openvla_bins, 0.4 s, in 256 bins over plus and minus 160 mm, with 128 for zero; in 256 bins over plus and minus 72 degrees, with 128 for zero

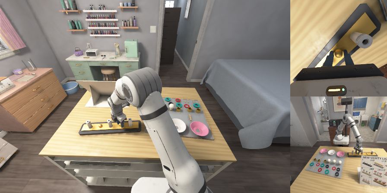R -179 202 782, 0 78 63, 77 40 -50, 33. Base. Camera 1514, 0 -78 -63

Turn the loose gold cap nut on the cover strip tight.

128 128 128 127 62 74 75 128 128 128
